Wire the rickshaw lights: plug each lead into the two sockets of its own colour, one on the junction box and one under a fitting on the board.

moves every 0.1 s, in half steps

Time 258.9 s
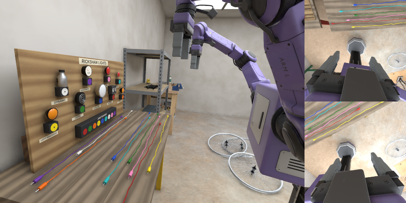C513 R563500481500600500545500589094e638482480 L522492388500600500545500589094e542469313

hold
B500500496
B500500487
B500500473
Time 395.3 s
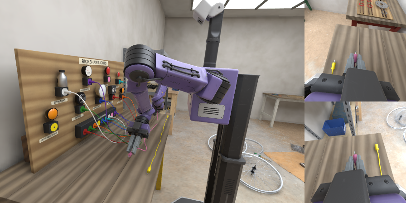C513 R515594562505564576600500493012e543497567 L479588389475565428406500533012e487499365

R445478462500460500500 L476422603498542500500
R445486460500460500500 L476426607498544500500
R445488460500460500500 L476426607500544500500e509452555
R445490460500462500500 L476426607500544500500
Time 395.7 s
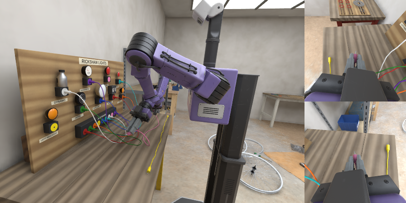C513 R505591555487564576598500517012e538494563 L475574408456564437418500557012e488488377

R443490458498462500500 L476426607500544500500
R443492458498462500500 L476428607500544500500
R445492458500460500500 L477428609500544500500
R444492456500460500500 L479428610500544500500
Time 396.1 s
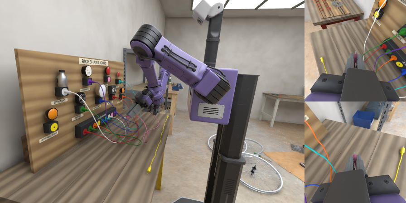C513 R495589548469564570592500540012e535492560 L471561428441564451436501577012e492480385

R444490454500460502500 L479428610500544500500
R442492453500460502500 L481428610500542500500
R440492453500460500500e493500493 L482430612502542502500e514482528
R438494453500462500500 L484430613502542502500e512488528
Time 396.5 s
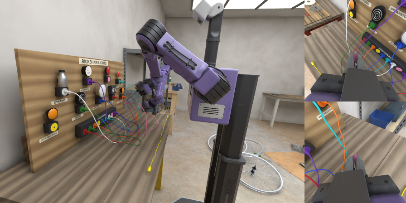C513 R485588539453564561579500561012e533490557 L467548448430564468459501591012e495475391

R436494454498462500500 L484434615500540500500
R435496450498460500500 L484436615500540500500
R433496448500460500500 L482438616500538500500
R428498445500460500500 L476442617502538502500
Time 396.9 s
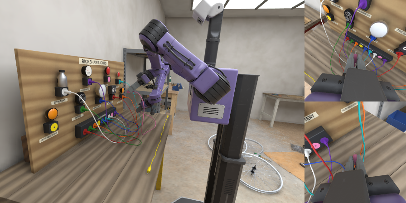C513 R473587530440564548562500578012e531491556 L465536469425564486482501598012e497473398

R425500444500460500500 L466448617502536502500
R422502444498460500500 L454456615502536500500
R420504447498460500500 L441462612500534500500
R416506447498462500500 L425470603500534500500
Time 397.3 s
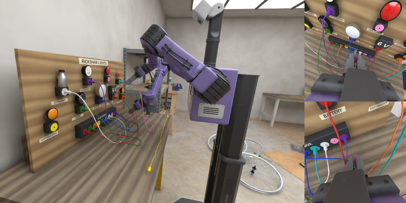C513 R459587521430564532541500591012e528492553 L457527490424564502504501600012e498476406

R414508448500464500500e477526488 L413480593502532502500
R414512458500472500500 L402490573502524502500e480554535
R417516472500480500500 L403498554502516502500
R432518487 L415502533
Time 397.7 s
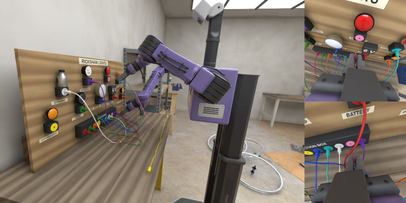C513 R443590513426564518524500597012e523497550 L442524504425564515520501598012e495484413

R451514498 L435502521
R474508501 L463502507
hold
hold
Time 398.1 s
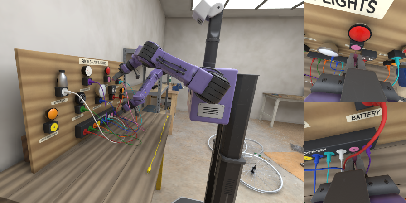C513 R437592513425564517522500598012e521500548 L433525507425564516521500598012e495488417

L500500498500500500500
hold
hold
hold
